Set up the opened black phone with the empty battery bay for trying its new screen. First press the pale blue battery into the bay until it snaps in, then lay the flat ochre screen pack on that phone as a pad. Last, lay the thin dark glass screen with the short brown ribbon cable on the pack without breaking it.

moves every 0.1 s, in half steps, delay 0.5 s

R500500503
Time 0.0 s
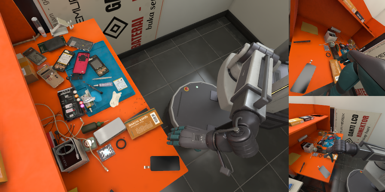C566 R552667272500600500403500526093t515490622i521603619m504605623r487605619l472601598e594625288

hold
Ri501500500r500493502l500498501
R497498502i502500500m501500500r500464501l501481507
Rm502500500r501441485l504457503
Ri502500500m502500500r503437465l509439482
Rr505459461l509450468
Rr503483470
Rr501497490l503492483
Rr500499497l502498494
R500500503r500499497
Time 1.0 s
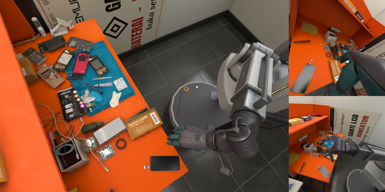C566 R552667272500600500403500526093t515490622i523603619m504605623r487585623l472592603e594625288

Rr500499496l501499498e502500499
Rr500499498e499500498
Rr500500498e499498498
Re502498499
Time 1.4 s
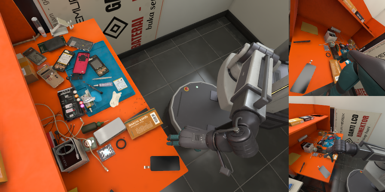C566 R552667272500600500403500526093t515490622i524603619m506605623r491532581l481533574e594625288

R498502501e500498500
Re500496500
Re501492502
Re501494502
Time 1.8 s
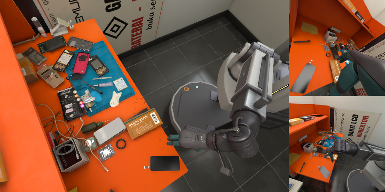C566 R552667272500600500403500526093t515490622i524603619m506605623r491531579l482532571e595625288

Re501494502
Re501494502
Re503492500
R498498504e501492502
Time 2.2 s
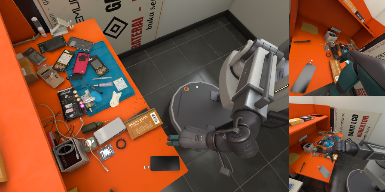C566 R552667272500600500403500526093t515490622i524603619m506605623r491532579l482532570e595624289

Re501492502
Re500492500
R498498501e502492499
Re502494499
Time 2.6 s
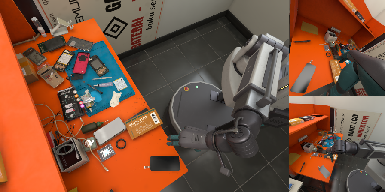C566 R552668272500600500403500526093t515490622i524603619m506605623r491532579l482532570e595623289

R500498503e502496499
R500496503
hold
hold
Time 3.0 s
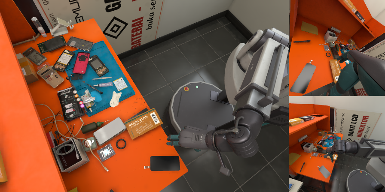C566 R552668272500600500403500526093t515490622i524603619m506605623r491532579l482532570e595621289

hold
R486506521500502500500t500501500m500499500
R471514542500504500500t500504500i500497501m500496500
R454524565497512500500t500505500i500496501m500495500
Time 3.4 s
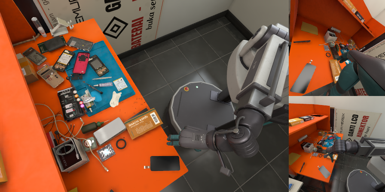C566 R552667272500600500403500526093t515490622i524603619m506605623r491532579l482532570e595620289

R444530579497518500500t500505500m500495500
R438532587500522500500t500505500m500495500
R436534588500524500500t500503500
R436534588498524501500t500501500i500497501m501500500
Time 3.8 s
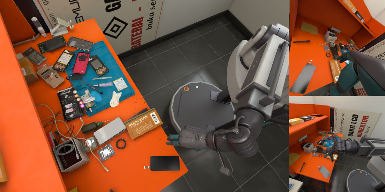C566 R551668274500600500404499527093t515490622i524603619m506605623r491532579l482532570e594621290

R437534590500522503500m500499500
R438534587500522503500i500498501
R438536587500522500500m500499500
R438536587500522500500t500501500
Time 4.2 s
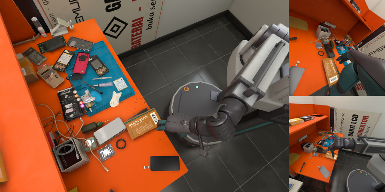C566 R541674289500600499407500537088t515496622i524599620m506599623r491532579l482532570e585626301

R436536588500524503500
R438536587500524503500
R438536587501522502500
R438538587501522502500
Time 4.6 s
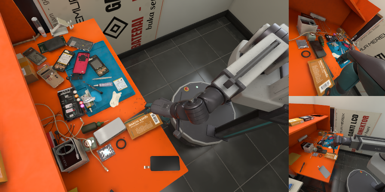C566 R527682307499600498415501552085t515497622i524597621m506597623r491532579l482532570e574632312

R438538587500522503500
R438538587498522501500
R438540587500522500500
R438542584501522502500
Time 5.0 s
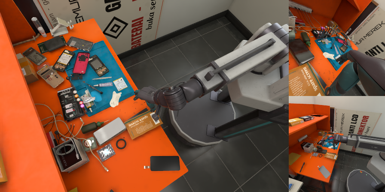C566 R514690326499600497425501566084t515498622i524597621m506597623r491532579l482532570e561638324

R438542581501522502500
R447540572500518503500
R459536558500512503500
R473528538501506502500
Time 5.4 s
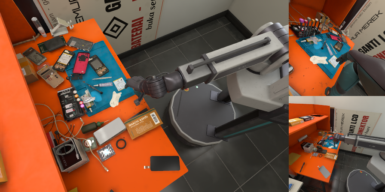C566 R503697342498600497435501576084t515498622i524597621m506597623r491532579l482532570e547645335

R484522522
R493512510
hold
hold
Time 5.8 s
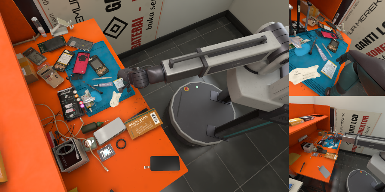C566 R489707361497600496448502586084t515498622i524597621m506597623r491532579l482532570e533653346

R492518509
R485536516
R482544516500498500500
R487540512
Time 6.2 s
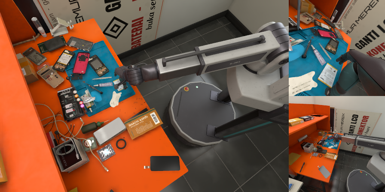C566 R486712366497600497451501587084t515498622i524597621m506597623r491532579l482532570e529657350

R493528508
R499518506
R500508503
hold
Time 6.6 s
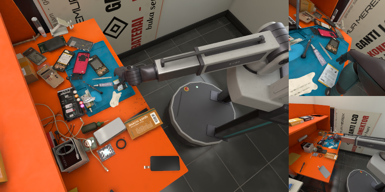C566 R485714367497600497451501587084t515498622i524597621m506597623r491532579l482532570e527660351

hold
hold
hold
hold
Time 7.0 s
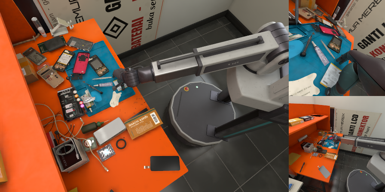C566 R482722369497600497450501586084t515498622i524597621m506597623r491532579l482532570e525666352

R500500503
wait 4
R500504503
R500506503
R498508501
R498508501
R500506503
R500506503
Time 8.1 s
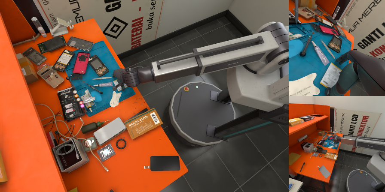C566 R482723369497600497450501586084t515498622i524597621m506597623r491532579l482532570e525666352

R501508502
R500500500
hold
R500500503
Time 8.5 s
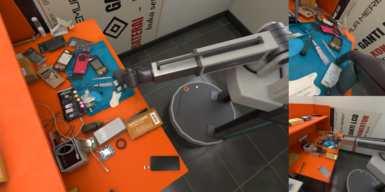C566 R482724369497600497450501586084t515498622i524597621m506597623r491532579l482532570e525668352

R500500503
hold
hold
Rt500503500i500497501m500497500
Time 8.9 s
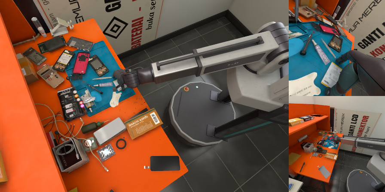C566 R482724369496600498450500586084t515498622i524597621m507597623r491532579l482532570e525668352

Rt500506500i500494501m500493500
Rt500510500i500491502m500490500
Rt499500500i500489501m500488500
Rt500497500i500490501m500488500
Ri500499500m500492500
Rt501508500i499500500m500501500r500499498
Rt501512500m500502500r500499496l501500497
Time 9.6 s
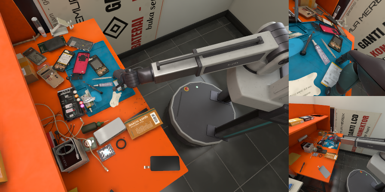C566 R482724369497600497450501586080t515500622i524594622m506596623r491532579l482532570e525668352

Rt500511500i500497500m500499500
Rt500509500i500495500m500496500r500499496l501499497
Rt500508500i500495500r500499496l501500497
Rt500508500i500495500m500495499r500499496
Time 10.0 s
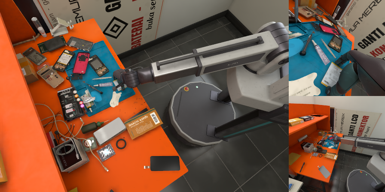C566 R482724369497600497450500586069t515500622i524584623m507585623r491532579l482532570e525668352

Rt500509499r500499496l501500498
Rt500510499i500496500m500495499r500499496l501500498
Rt500511499i500497500m500495500l501500498
Rt500512499i500497500r500500496l501500498
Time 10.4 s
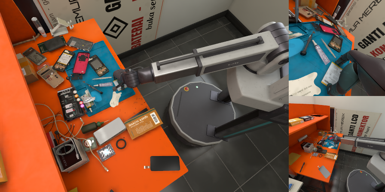C566 R482724369497600497450501586063t516507622i524584623m507586623r491531575l482532567e525668352

Rt500513499i500496500m499495500l501500498
R498504504t500514498r500500496l501500498
Rt500515498i499496500m499494499r500500496l501500498
Rt501516498i499495500r500500496l501500498
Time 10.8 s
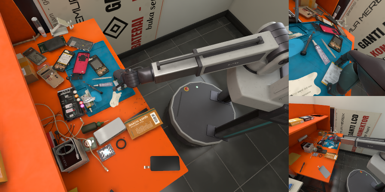C566 R482724369497600497450501586059t515508622i524581623m507583622r492530572l483531564e525667352

hold
Rt501516497m500493499r500500496l500500498
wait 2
R498502504
R498500504
R498498504
R496492505
R495486506
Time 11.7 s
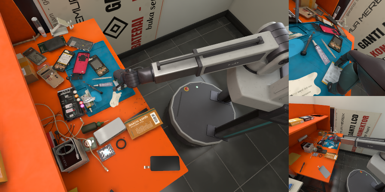C566 R482724369496600497450501586055t515510623i523578623m506583623r492529564l483531557e525667352

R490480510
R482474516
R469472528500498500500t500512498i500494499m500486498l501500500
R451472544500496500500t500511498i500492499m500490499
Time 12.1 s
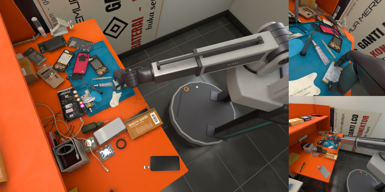C566 R482724369497600497450501586052t516514622i523575623m506586623r492529564l483531557e525667352

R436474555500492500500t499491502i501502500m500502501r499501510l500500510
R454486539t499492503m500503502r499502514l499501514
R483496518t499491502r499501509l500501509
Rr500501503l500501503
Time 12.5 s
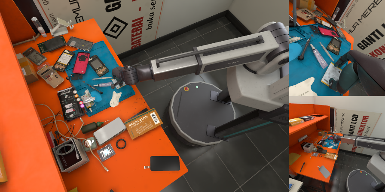C566 R481720371497600497450501586042t516520621i523574623m506580622r492529564l483531557e523664354

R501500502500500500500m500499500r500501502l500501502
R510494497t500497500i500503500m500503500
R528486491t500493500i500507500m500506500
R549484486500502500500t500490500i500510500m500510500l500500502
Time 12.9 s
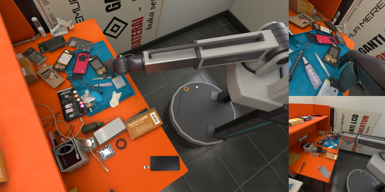C566 R470715380497600497446501584037t515522621i523573623m506575622r492530572l482531564e514660362

R561488482500504500500t500489500i500511500m500511500
R554494482t500488500i500511499m500511499
R539496488t500488500i500511498m500511499
R521498494t500490500i500509498m500509500
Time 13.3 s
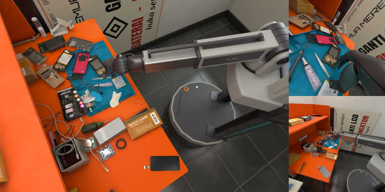C566 R470714380497600497446501584041t515520622i524575623m506576623r492531577l482532569e514659362

R509500498t500494500
hold
hold
R498502501
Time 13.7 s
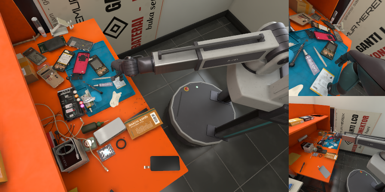C566 R481712376497600497448500585065t515507622i524588623m506588623r492531578l481532570e525657359

R491518494498502501500
R482534486
R484540485
R487538490
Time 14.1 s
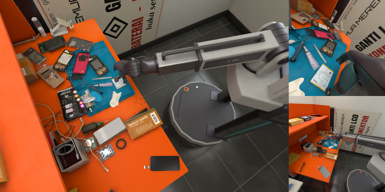C566 R484711375497600497448501585084t515498622i524597621m506597623r492531578l481532571e528657358

R494528495500500500500
R497518500
R498510501
hold
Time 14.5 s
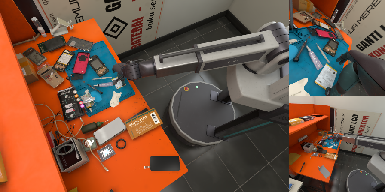C566 R482715373496600497448501586084t515498622i524597621m506597623r492531578l481532571e526660356

hold
hold
R501500502
R501504502
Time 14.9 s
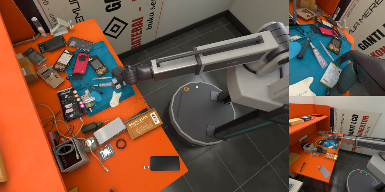C566 R481722372497600497448501586084t515498622i524597621m506597623r492531578l481532571e524665355

R500506503
R500506503
R500506503
R498508501
R498508501
R500506503
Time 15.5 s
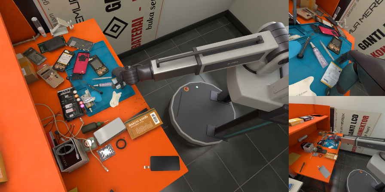C566 R481722371497600497448501586084t515498622i524597621m506597623r492531578l481532571e524666355

R501506502
R500500503
hold
R498500501
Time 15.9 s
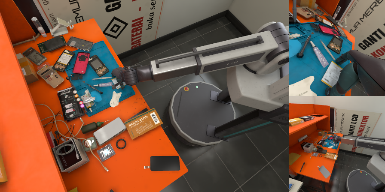C566 R481724372497600497448501586084t515498622i524597621m506597623r492531578l481532571e524667355

hold
hold
hold
Rt500504500i500486502m500497500
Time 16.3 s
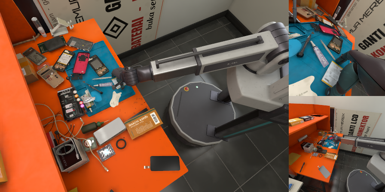C566 R481724372497600497448500586084t515498622i524597621m506597623r492531578l481532571e524668355

Rt500507500i500483502m500493500
Rt500510500i500481502m500490500
R501500502t500511500i500498500m500488500
R501500502t500498500m500488500
Rm500489500
Rt500500501i500498500m500499500
Rt500509500i499493500m500498499r500499497l501500498
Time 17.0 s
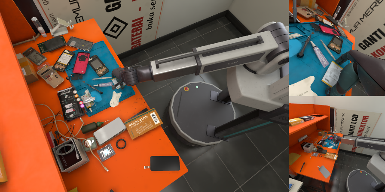C566 R481724372497600497448501586079t515500622i524591622m506597623r492531578l481532571e524668355

Rr500499496l502499496
Rt500510499i500494500m500496499
Rt500510499i500496500m500495500r500499496l501500497
Rt500510499i500496500r500499496l501500497
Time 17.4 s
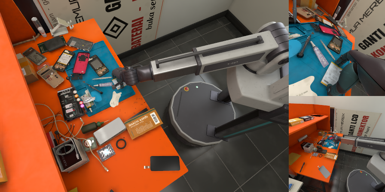C566 R481724371497600497448501586064t515506622i524584623m506585623r492531578l481532571e524668355

Rt500511499m500495500r500499496l501500497
Rt500511499i500496500r500499496l501500497
Rt500512498i500497500m500494499r500499496l501500497
Rt501513498i500497500m500493499r500499496l501500497
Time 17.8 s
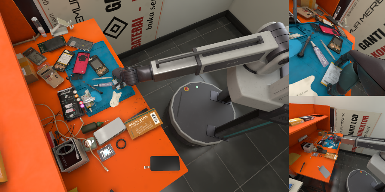C566 R481724371497600497448501586058t515507622i523579623m506583622r492531575l483531567e524667355

Rt501515498r500500496
hold
Rt501517497i499497499m500491498r500500496l501500498
hold
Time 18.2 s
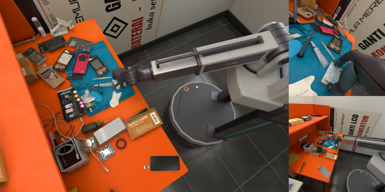C566 R481724371497600497448501586053t515510623i523575623m506582623r492529571l483531563e524667354

hold
R498502504i500499500r499500497l500500499
R498500504
R498496504
R500492503
R498486501
R497480502
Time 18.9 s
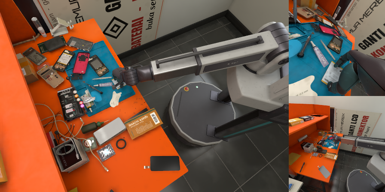C566 R481724371497600497448501586050t516512623i522571622m507584622r492529566l483531558e524667354

R493474508
R485470516
R469470528500498500500
R454474539500496500500
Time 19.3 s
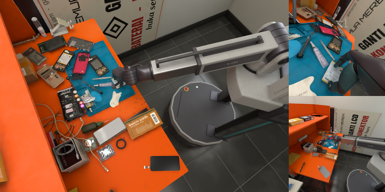C566 R481723372497600497448501586049t516514622i523570622m507586623r492529564l483531557e524667355

R440482550500492500500
R430486557500490500500
R427492560500490500500
R428496561500490503500
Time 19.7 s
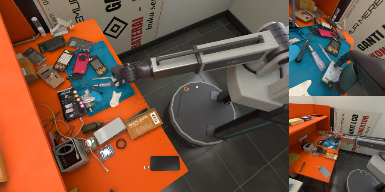C566 R479718373497600497448501586049t516514622i523570622m507586623r492529564l483531557e523662356

R430502563500490503500
R430508560501492502500
R441514552501494502500
R456516541500496500500
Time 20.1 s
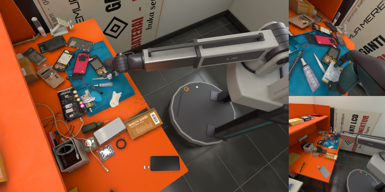C566 R467713383498600497444501583049t516514622i523570622m507586623r492529564l483531557e512659365

R472514526
R484512515
R495508506
R500506503
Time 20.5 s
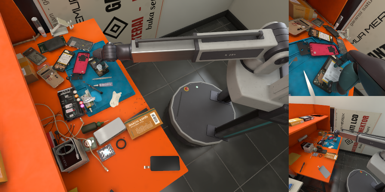C566 R452714396497600497438501579049t516514622i523570622m507586623r492529564l483531557e498659377

hold
hold
hold
R500504500
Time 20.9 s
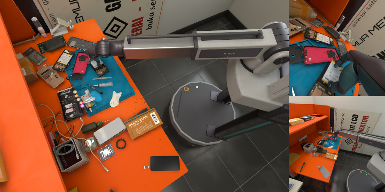C566 R445717402498600497437501578049t516514622i523570622m507586623r492529564l483531557e492662382

R502512499500502500500
R502516499
R500514500
R500508503
hold
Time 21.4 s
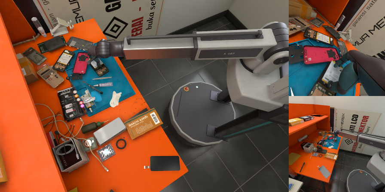C566 R445718402498600497437501578049t516514622i523570622m507586623r492529564l483531557e492663383

R501500502
hold
hold
hold
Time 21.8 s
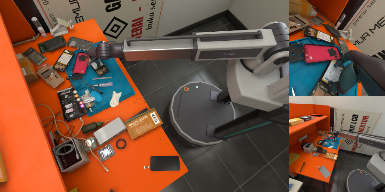C566 R445720401498600497438501578049t516514622i523570622m507586623r492529564l483531557e491666382

R500500503
R500502503
R501504502
R501504502
R500504503
R500504503
R501504502
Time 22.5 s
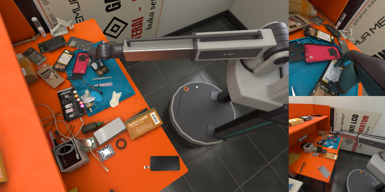C566 R445721401498600497438501578049t516514622i523570622m507586623r492529564l483531557e491666382

R500504500
R500506500
R500500503
hold
